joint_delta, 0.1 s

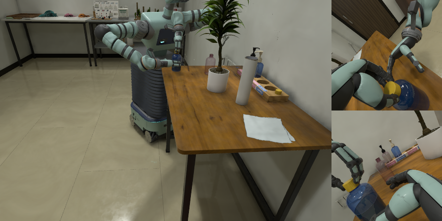R joints 70 94 -74 118 0 47 126, 452 -167 804, -49 84 -21, 86 50 0, 81, tips 13 -8 104, 17 86 105, 4 86 105. L joints 130 30 -76 117 99 -97 120, 426 -121 863, 0 0 -100, -87 50 0, 21, tips 12 -21 104, 20 -55 105, 5 -55 105. Torso joints 69. Base. Camera 1462 -926 1180, -71 50 -49, 57 82 2

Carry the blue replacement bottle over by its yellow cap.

R500502501501501501500500t500500500m500501500 L495498494504488503505485t501489497i500505499m500506498 B500500500
